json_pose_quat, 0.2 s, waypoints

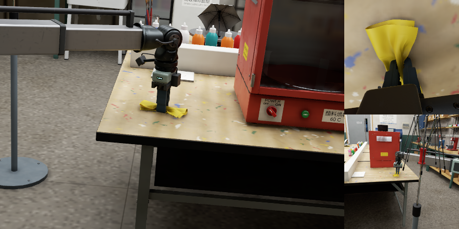R 258 913 754, -1 3 -100, 45 -89 -4, 11. Camera 1351 -197 1285, -65 69 -33, 70 71 9
{"arm": {"position": [0.258, 0.913, 0.754], "rotation": [0.017, -0.973, -0.229, 0.003], "gripper": 0.011}}

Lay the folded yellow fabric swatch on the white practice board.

{"arm": {"position": [0.258, 0.914, 0.750], "rotation": [0.019, -0.973, -0.229, 0.007], "gripper": 0.008}}
